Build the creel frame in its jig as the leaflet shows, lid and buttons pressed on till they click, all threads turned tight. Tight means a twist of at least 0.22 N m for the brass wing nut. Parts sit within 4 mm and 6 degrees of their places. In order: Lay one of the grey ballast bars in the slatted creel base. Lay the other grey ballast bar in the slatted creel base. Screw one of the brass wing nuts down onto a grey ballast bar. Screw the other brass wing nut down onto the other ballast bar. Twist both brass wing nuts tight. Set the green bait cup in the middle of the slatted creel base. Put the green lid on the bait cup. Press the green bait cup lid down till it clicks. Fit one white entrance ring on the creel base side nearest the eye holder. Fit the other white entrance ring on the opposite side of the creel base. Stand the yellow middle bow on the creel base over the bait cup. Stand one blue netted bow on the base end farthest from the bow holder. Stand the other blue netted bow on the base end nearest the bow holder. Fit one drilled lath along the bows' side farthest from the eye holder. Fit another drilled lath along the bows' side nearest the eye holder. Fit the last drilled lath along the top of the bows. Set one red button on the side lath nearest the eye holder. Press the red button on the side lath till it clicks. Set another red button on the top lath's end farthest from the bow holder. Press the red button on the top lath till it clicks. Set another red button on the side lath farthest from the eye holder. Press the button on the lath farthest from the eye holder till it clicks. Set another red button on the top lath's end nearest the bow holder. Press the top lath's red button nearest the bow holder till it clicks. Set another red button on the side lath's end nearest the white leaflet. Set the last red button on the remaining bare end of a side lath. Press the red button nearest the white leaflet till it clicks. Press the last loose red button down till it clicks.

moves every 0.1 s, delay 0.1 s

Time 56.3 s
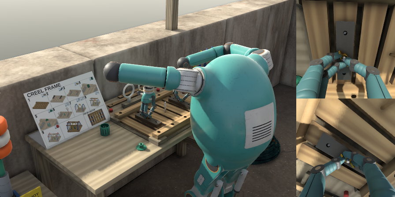C526 R550724708500600500401500514003t500491643i512502644m488520646e622652726 L499723656500600501572499569000t500505641i512483648m488497643e460636599

R499499503500508500500 L498502500499507500500
R499499503501508500500 L498502500499507501500
R500499503501508501500 L498502500500507501500
R500499503500507501500 L498502500500507501500
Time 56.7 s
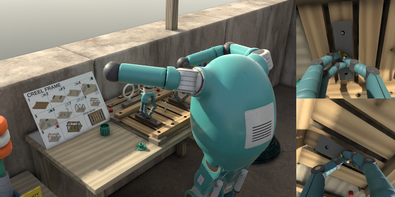C526 R550724708499600500403499524003t500491643i512501644m488520646e622652726 L499723656501600500579499562000t500505641i512483648m488497643e460636599

R499499503500507500500i500484491m500468485 L498502500500507501500
R499499502500508500500 L498502500499507501500
R499499502501508500500 L498502500499507501500
R500499502501508500500 L498502500500507501500
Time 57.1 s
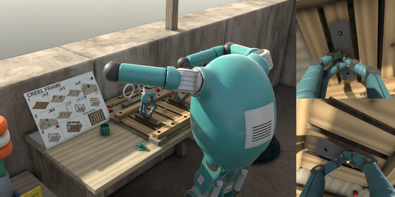C526 R550724707499600500406499534003t500491643i512501644m488521646e622652726 L500723656501600500585499553000t500505641i512483648m488498643e460636599

R500499502500508500500 L498502500500507501500
R500500500500500500500 L500500500500500500500
hold
hold
